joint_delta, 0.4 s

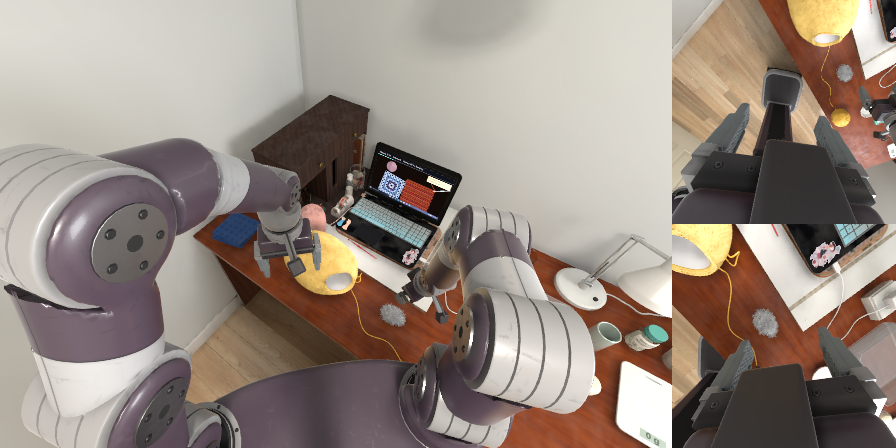R joints 24 4 89 76 -29 -9 -15, 367 -305 222, 33 -6 -94, 33 -93 18, 94. L joints -30 15 0 120 0 45 30, 348 25 483, 0 0 -100, 0 -100 0, 94. Torso joints 893. Camera 14 -12 1023, 62 -10 -78, -17 -99 0

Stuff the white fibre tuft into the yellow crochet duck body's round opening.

R652831404424274260487500 L499504492507499497501500
